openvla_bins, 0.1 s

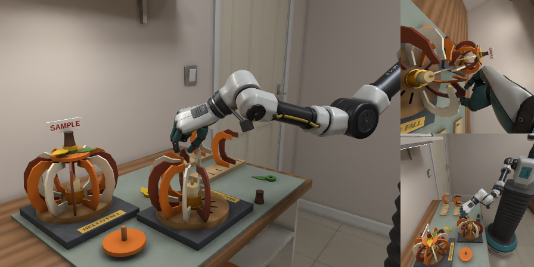R -44 40 833, -28 71 65, -93 -2 -37, 11, tips 15 27 125, 15 62 125, 6 43 74, -10 40 65, -22 40 58. Base. Camera 422, 1 -97 -25

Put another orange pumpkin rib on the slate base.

128 120 130 126 126 127 17 128 129 128 128 128 128 128 128 128 128 128 128 128 129 127 128 128 128
